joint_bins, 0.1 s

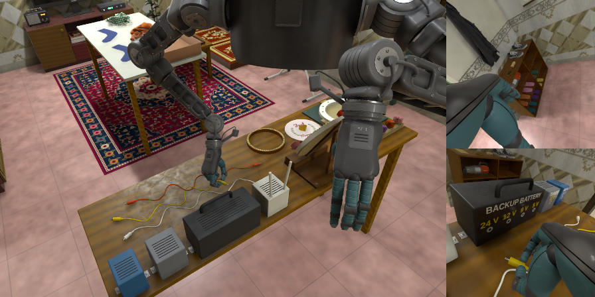R joints -31 56 -57 115 -53 -48 128, 137 -196 43, 5 32 -95, 96 -26 -4, 0, tips 18 37 106, 18 59 107, 7 45 64, -10 43 56. L joints 58 43 -52 124 43 -98 60, 507 144 464, 0 0 -100, -100 0 0, 96, tips 15 12 123, 21 -106 124, 4 -106 125, -13 -107 122. Torso joints 508. Base. Camera 917 71 891, -73 -24 -64, -26 96 -6

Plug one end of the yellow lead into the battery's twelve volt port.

127 125 132 129 133 120 130 0 128 128 128 128 128 128 128 128 128 128 128 128 128 128 128 128 128 128 128 255 128 128 128 128 128 128 128 128 128 128 128 128 128 128 128 128
